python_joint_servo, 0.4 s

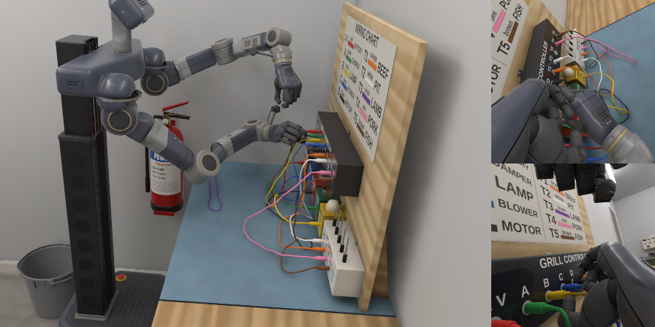R joints -15 57 -53 55 117 102 -53, 660 -53 249, 91 -35 -23, -11 -73 68, 12, tips 18 27 107, 18 65 108, 6 44 76, -10 40 66, -22 40 58. L joints 21 111 -79 58 117 -78 -23, 566 19 330, -2 3 -100, -40 92 3, 10, tips 18 -29 106, 18 -65 108, 7 -43 74, -10 -40 66, -21 -39 60. Torso joints 559. Base. Camera 486 -1471 786, -2 91 -41, 100 5 7
right.servo_j([-0.265, 0.994, -0.917, 0.960, 2.048, 1.775, -0.926])
right.gripper.move(0.012)
right.move_thumb(0.018, 0.027, 0.107)
right.move_index(0.018, 0.065, 0.108)
right.move_middle(0.006, 0.044, 0.076)
right.move_ring(-0.010, 0.040, 0.066)
right.move_little(-0.022, 0.040, 0.058)
left.servo_j([0.358, 1.942, -1.379, 1.018, 2.050, -1.355, -0.408])
left.gripper.move(0.010)
left.move_thumb(0.018, -0.029, 0.106)
left.move_index(0.018, -0.065, 0.108)
left.move_middle(0.007, -0.043, 0.074)
left.move_ring(-0.010, -0.040, 0.066)
left.move_little(-0.021, -0.039, 0.060)
torso.move(0.559)
base.move(0.000, 0.000, 0.000)

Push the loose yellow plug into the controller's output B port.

right.servo_j([-0.098, 0.887, -1.081, 1.344, 1.974, 1.722, -1.259])
right.move_thumb(0.018, 0.028, 0.107)
right.move_index(0.018, 0.065, 0.107)
right.move_middle(0.006, 0.044, 0.075)
right.move_little(-0.021, 0.039, 0.060)
left.servo_j([0.359, 1.941, -1.379, 1.021, 2.049, -1.354, -0.407])
left.move_thumb(0.017, -0.029, 0.107)
left.move_index(0.017, -0.065, 0.107)
torso.move(0.560)
